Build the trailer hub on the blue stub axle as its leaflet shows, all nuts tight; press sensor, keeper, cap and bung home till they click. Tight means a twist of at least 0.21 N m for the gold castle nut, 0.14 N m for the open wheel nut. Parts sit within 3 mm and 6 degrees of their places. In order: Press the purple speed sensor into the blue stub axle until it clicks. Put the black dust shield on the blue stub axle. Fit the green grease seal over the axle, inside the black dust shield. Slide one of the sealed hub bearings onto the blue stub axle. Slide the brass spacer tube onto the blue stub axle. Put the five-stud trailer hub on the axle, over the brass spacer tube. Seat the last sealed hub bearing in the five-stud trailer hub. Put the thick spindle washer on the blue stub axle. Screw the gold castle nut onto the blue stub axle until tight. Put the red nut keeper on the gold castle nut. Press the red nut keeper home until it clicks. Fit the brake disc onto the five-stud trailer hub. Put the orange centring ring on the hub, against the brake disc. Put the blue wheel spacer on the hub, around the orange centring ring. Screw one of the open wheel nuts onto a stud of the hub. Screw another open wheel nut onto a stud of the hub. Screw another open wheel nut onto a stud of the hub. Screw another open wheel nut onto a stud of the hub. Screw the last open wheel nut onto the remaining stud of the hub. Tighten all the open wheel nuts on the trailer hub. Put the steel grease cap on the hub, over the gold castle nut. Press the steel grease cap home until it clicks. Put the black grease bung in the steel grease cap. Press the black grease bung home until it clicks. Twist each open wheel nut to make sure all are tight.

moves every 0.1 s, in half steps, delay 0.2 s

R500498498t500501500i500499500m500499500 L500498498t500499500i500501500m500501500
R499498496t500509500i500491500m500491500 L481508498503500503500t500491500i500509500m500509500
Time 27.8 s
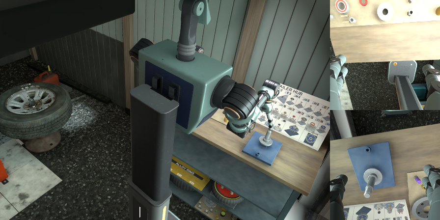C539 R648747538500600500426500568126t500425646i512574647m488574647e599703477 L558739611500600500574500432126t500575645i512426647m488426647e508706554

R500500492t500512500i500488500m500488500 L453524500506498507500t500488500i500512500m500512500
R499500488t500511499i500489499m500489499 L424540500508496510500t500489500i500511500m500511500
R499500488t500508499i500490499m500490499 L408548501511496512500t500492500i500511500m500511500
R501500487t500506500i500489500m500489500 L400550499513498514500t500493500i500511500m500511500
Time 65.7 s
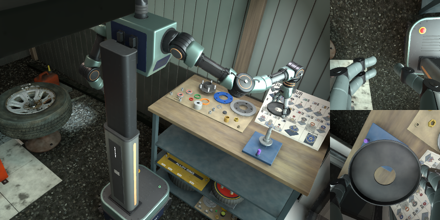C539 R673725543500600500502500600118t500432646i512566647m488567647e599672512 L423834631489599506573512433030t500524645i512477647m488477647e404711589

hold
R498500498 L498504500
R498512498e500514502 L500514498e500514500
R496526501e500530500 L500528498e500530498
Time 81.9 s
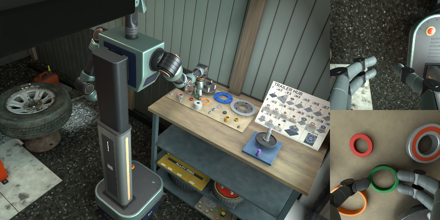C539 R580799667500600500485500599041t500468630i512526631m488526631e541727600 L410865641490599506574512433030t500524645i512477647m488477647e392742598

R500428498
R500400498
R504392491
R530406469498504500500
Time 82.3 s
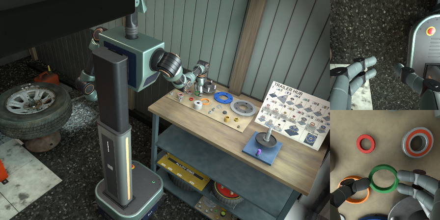C539 R581790667500600500485500599041t500468631i512526631m488526631e540728599 L410865641490599506574512433030t500524645i512477647m488477647e392742598

R556432445498508500500
R574460425498512500500
R582476417500514500500
R582482415500514500500
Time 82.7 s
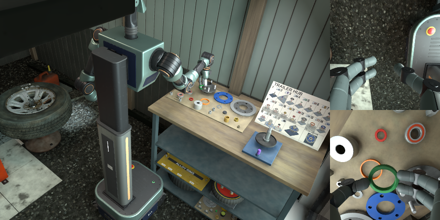C539 R588773660500600500488500599041t500468631i512526631m488526631e542729597 L410865641490599506574512433030t500524645i512477647m488477647e392742598

R578482418500514500500
R578482416500514500500
R578482416500514500500
R577482412498512500500
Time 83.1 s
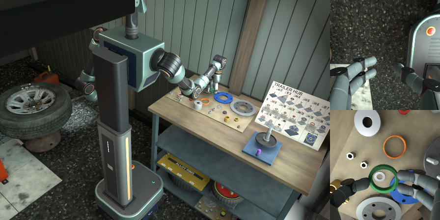C539 R605769642500600500499500600041t500468631i512526631m488526631e554732585 L410865641490599506574512433030t500524645i512477647m488477647e392742598

R573482411498512500500
R570482409500514500500
R570480407500514500500
R564480406500514500500
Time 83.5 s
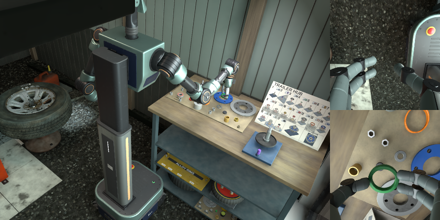C539 R621766624500600499508501600041t500468631i512526631m488526631e567730571 L410865641490599506574512433030t500524645i512477647m488477647e392742598

R563480402500514500500
R558482401500514500500
R558480399500514498500
R554480398500514498500
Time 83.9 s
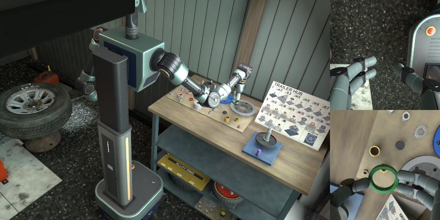C539 R635762604499600500518500598041t500468631i512526631m488526631e577725555 L410865641489599506574512433030t500524645i512477647m488477647e392742598

R550480399500514500500
R549482395500514500500
R549480395500512500500
R547480398500512500500
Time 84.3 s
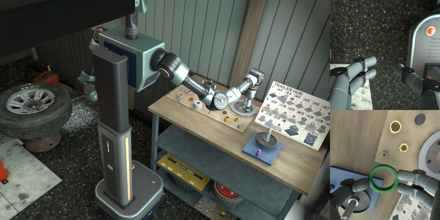C539 R646759583499600500529500596041t500468631i512526631m488526631e583717539 L410865641489599506574512433030t500524645i512477647m488477647e392742598

R548480400500514500500
R541484413500512498500
R530486432500508498500t500514493i500490496m500490496
R514490462
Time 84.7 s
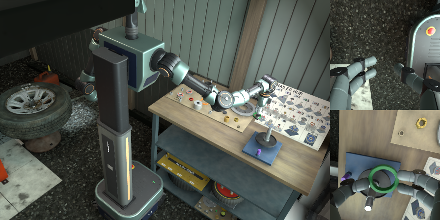C539 R657755561499600500538500593041t500468631i512526631m488526631e586707527 L410865641489599506574512433030t500524645i512477647m488477647e392742598

R503494487
hold
hold
hold
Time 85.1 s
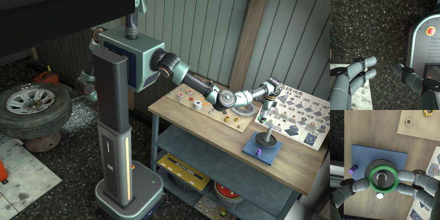C539 R660754554500600500540500592041t500468630i512526631m488526631e587703523 L410865641489599506574512433030t500524645i512477647m488477647e392742598

hold
R494496501
hold
R496496501500502500500
hold
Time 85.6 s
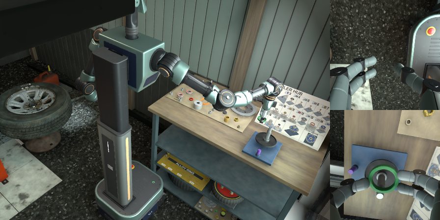C539 R660754554500600500540500592041t500468630i512526631m488526631e587703523 L410865641489599506574512433030t500524645i512477647m488477647e392742598

hold
B500496500
B500483500
B500468500
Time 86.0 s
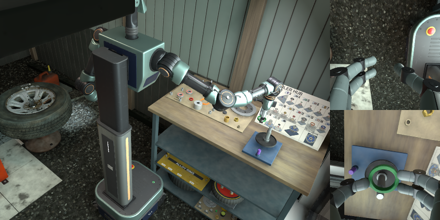C539 R660754555500600500540500591041t500468630i512526631m488526631e587703523 L410865641489599506574512433030t500524645i512477647m488477647e392742598

B500460499
B500463499
B500475499
hold
